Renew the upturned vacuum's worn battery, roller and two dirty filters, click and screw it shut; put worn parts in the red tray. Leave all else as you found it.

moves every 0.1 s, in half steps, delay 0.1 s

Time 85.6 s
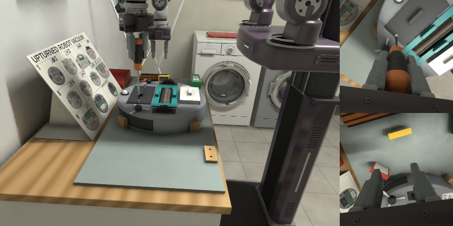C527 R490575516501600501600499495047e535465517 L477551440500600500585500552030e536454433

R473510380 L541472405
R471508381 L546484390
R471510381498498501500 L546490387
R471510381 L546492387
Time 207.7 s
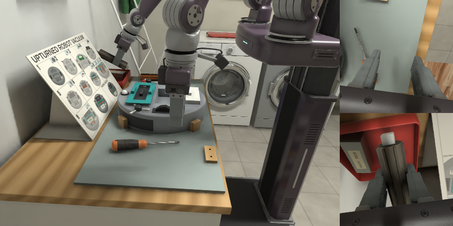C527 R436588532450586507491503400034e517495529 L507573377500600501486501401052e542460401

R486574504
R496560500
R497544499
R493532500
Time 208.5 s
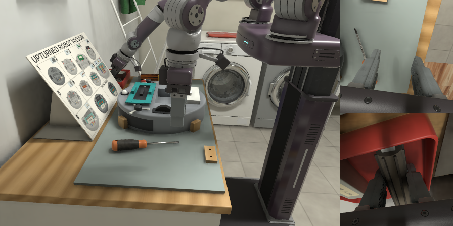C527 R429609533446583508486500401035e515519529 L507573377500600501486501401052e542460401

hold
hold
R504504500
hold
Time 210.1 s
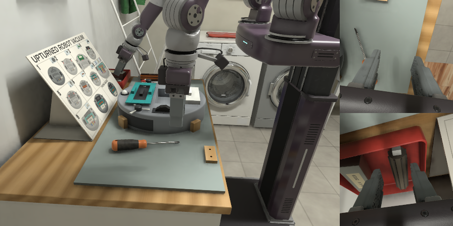C527 R446594533460591504492501400046e517490530 L507573377500600501486501401052e542460401

R616462518496488460500
R621484529496490464510
R620502539498494468500
R619516545499496472500
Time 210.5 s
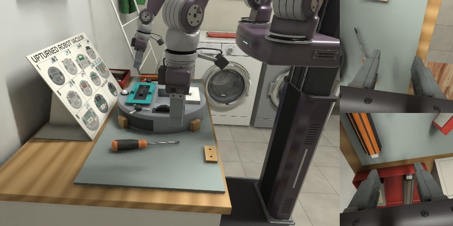C527 R470589539483599501499501400056e522477535 L507573377500600501486501401052e542460401

R616522547498496475500
R602526541498496478500
R577528531498498482500e498504527 Le499500503
R548522519500498488500
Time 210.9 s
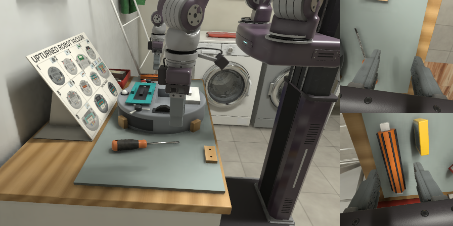C527 R490595547498600500502500400056e524475542 L507573377500600501486501401052e542460401

R523510509
R508502502
hold
hold
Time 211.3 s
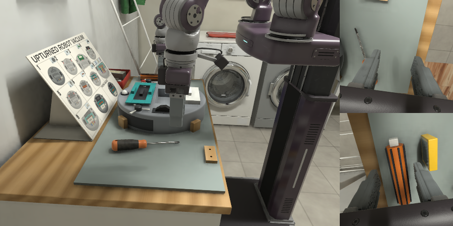C527 R493596548500600500502500400056e524476543 L507573377500600501486501401052e542460401

R490512499500502500500
R478528500
R480538499
R487540499498502501500
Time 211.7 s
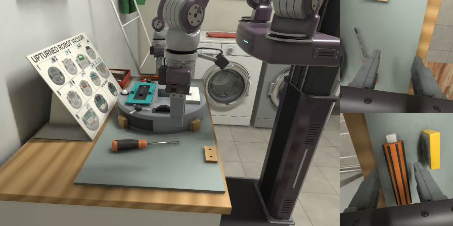C527 R489601548501600500502500400056e522482543 L507573377500600501486501401052e542460401

R494540499
R499534503
R501520502
hold
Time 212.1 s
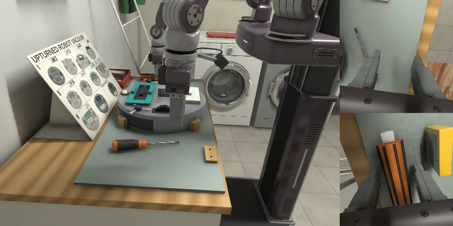C527 R488609548501600500501500400056e520488543 L507573377500600501486501401052e542460401

hold
R503498501501500502460
R503498501500500500460
R501498502500500500460
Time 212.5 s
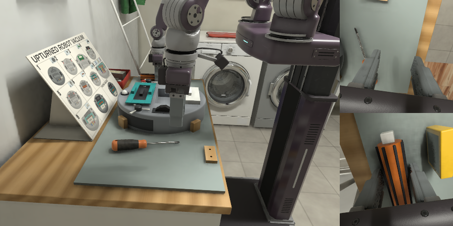C527 R488609548501600500501500400034e520488543 L507573377500600501486501401052e542460401

R501498502500500500490
R503498501500500500490
R503498501500500500490
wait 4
R500470500
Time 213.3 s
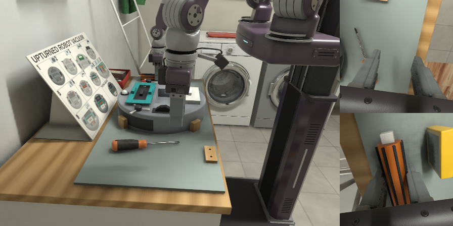C527 R488609548500600500501500400034e520488543 L507573377500600501486501401052e542460401

R502440499
R504408495500496500500
R506392484500492500500
R508398452499476498500
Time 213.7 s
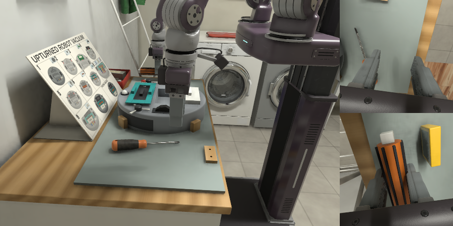C527 R488595547500600500503500400034e525473541 L507573377500600501486501401052e542460401

R512424419499458498500
R514458392499444498500
R515484379499438498500
R517496375499436498500
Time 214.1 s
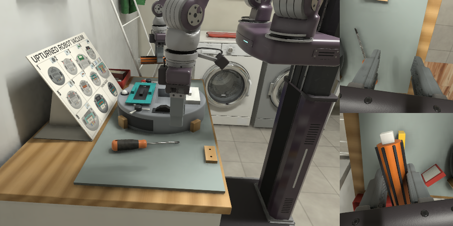C527 R491581529500600501534500406034e529464527 L507573377500600501486501401052e542460401

R520498376497434499500
R519498374498434501500
R517498375498436501500
R517498375497436499500
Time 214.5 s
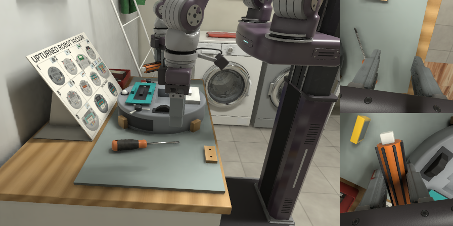C527 R495581502500600501574501432034e531464510 L507573377500600501486501401052e542460401

R517500375497436499500
R518502377497434499500
R518502379497436499500
R516512402497450499500
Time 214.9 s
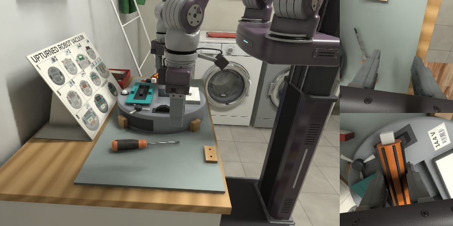C527 R498582476500600501596500473034e535468495 L507573377500600501486501401052e542460401

R511520431498464501500
R506514465498480501500
hold
R503500501
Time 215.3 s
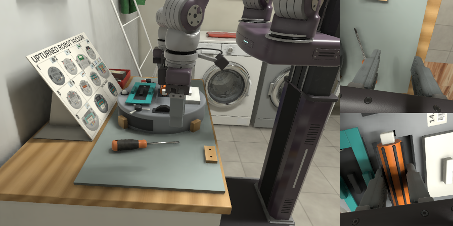C527 R500585464500600501600500495034e536472489 L507573377500600501486501401052e542460401

hold
R503502501499500498500
R504516500493500493500
R505530497487502487500
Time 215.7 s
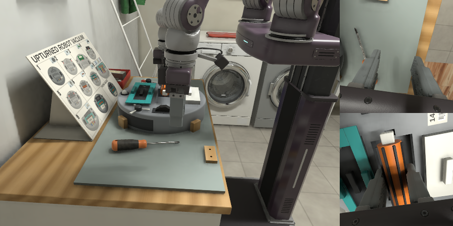C527 R501585463501600500600499495034e535473489 L507573377500600501486501401052e542460401

R503528498
R503518501496500498500
R504510502
R504506502
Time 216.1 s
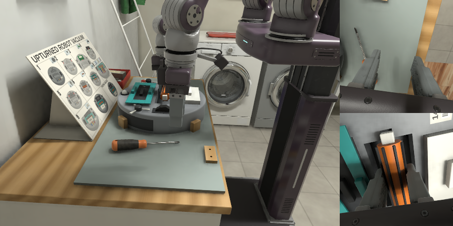C527 R501591463507600495600493495034e532478490 L507573377500600501486501401052e542460401

R503504505
R501500509
R501500509502500499500
R503504508506500498500
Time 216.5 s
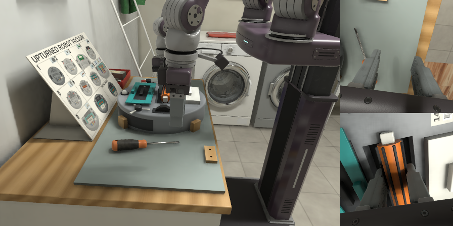C527 R501592463507600494600493495034e532478490 L507573377500600501486501401052e542460401

R504506507509498499500
R503508505507500500500
R503506505504500500500
R502504503
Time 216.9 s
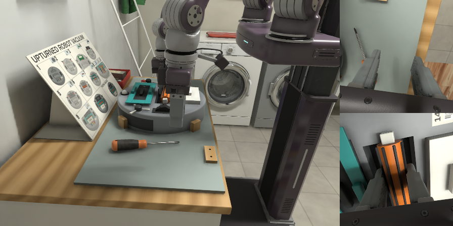C527 R501593463507600499600493495034e532480488 L507573377500600501486501401052e542460401

R499502503
R496502505501500502500
R496502505500500504500
R500506504500500507500
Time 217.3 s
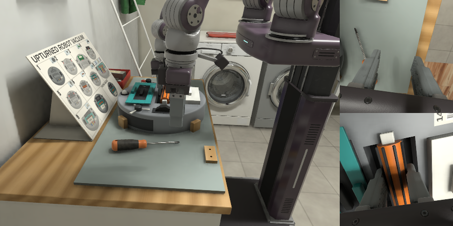C527 R500594463507600500600493495034e532481488 L507573377500600501486501401052e542460401

R502508503499500510500
R504510502499500510500
hold
hold
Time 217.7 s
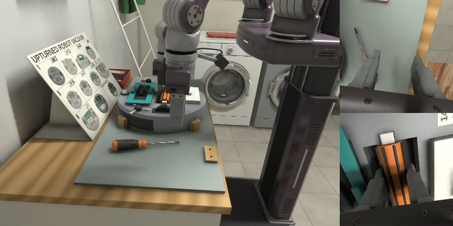C527 R500596463501600500600499495034e533480487 L507573377500600501486501401052e542460401

hold
R503510505
R502522503
R502518503
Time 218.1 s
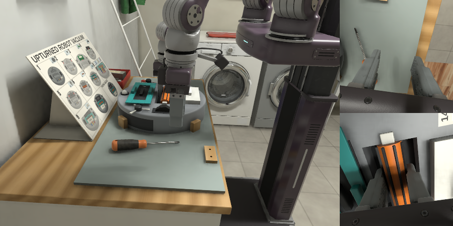C527 R501597463501600500600499495034e532482487 L507573377500600501486501401052e542460401

hold
hold
R502500503500500500510
R502500503500500500508
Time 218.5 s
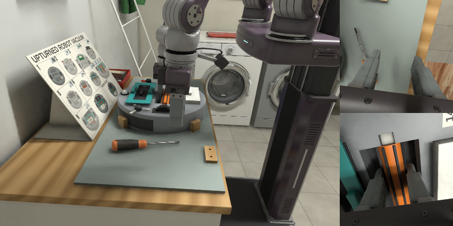C527 R501599463501600500600499495034e532483487 L507573377500600501486501401052e542460401

hold
hold
R501494502
R501474502
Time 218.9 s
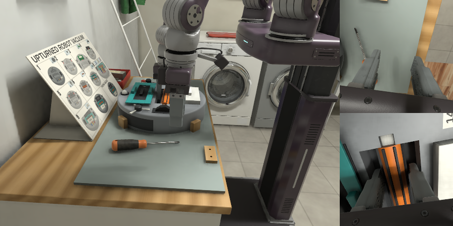C527 R501599464501600500600499495042e532483487 L507573377500600501486501401052e542460401

R499450503
R482428505
R461420506
R432432508
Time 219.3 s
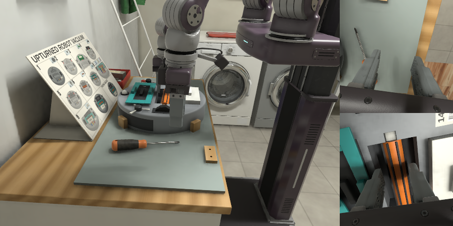C527 R498587464500600500600500495042e534474490 L507573377500600501486501401052e542460401

R412452511500500500538
R418472510
R438482507
R467490504
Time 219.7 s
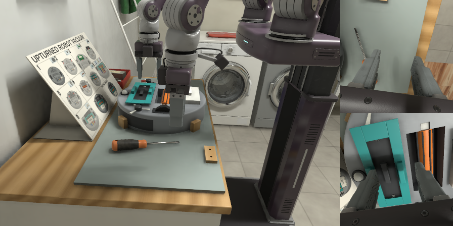C527 R481579465501600500600499495080e528479493 L507573377500600501486501401052e542460401

R491494504
hold
hold
hold
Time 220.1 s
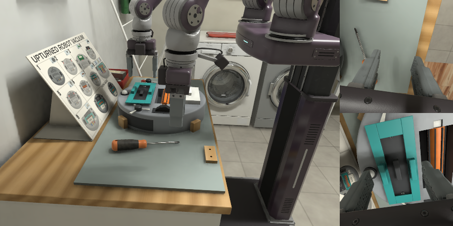C527 R478578465500600500600500495080e528479493 L507573377500600501486501401052e542460401

hold
hold
R502510485
R501524471
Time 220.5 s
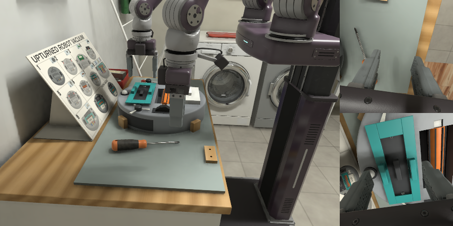C527 R478578465500600500600500495080e527481493 L507573377500600501486501401052e542460401

R501536471
R499540479
R501542490
R502536499
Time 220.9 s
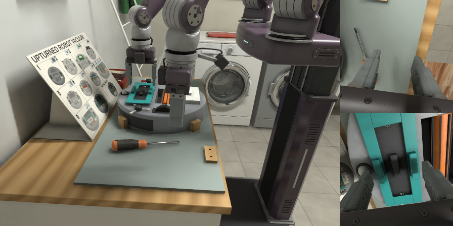C527 R478586459501600501600499495080e526489489 L507573377500600501486501401052e542460401

R501522502
hold
hold
R504498502500498500460
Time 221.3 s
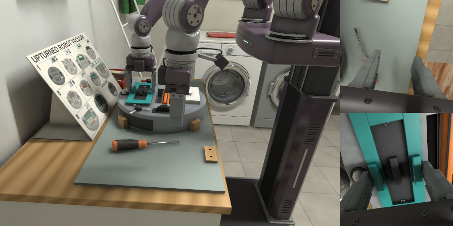C527 R478590459500600500600500495080e526492489 L507573377500600501486501401052e542460401

R504498502500498500460
R504498502500500500460
hold
R501498502498500501490
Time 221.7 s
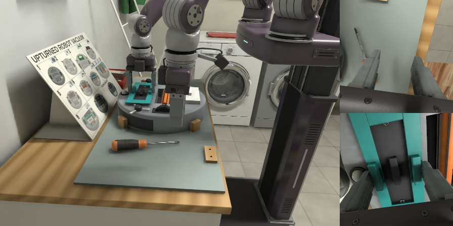C527 R478590459501600500600499495075e526492489 L507573377500600501486501401052e542460401

R501498502498500501490
R501498502500500500490
hold
hold
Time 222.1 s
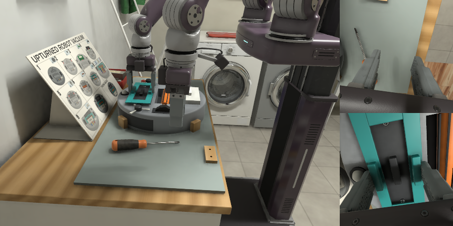C527 R478590459501600500600499495075e526492489 L507573377500600501486501401052e542460401

hold
hold
R504480502
R508460502
R535454499
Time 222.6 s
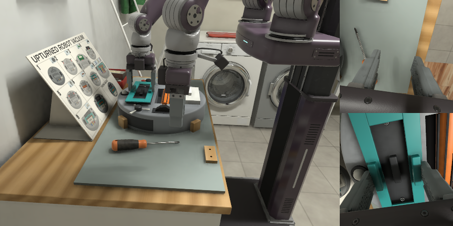C527 R478587459500600500600500496075e527488489 L507573377500600501486501401052e542460401

R565460498
R584474498
R589490498
R573504499
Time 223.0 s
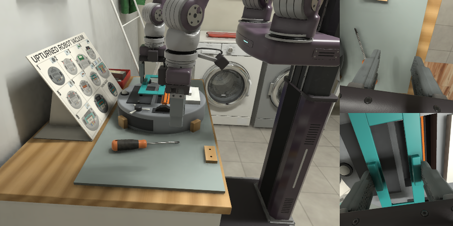C527 R494581459500600500600500496075e534474488 L507573377500600501486501401052e542460401

R551512498
R528508499
R510502501500500500500
hold
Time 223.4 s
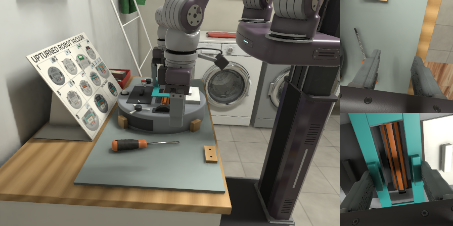C527 R500583458500600500600500496075e537473487 L507573377500600501486501401052e542460401

hold
R504522502
R503542501
R501536502
R501518502
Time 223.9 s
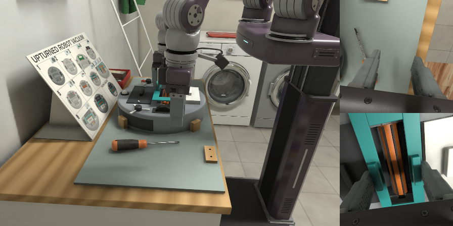C527 R500589458501600500600499496075e535478486 L507573377500600501486501401052e542460401

R501508502
R503506501
R503506501
R501506502
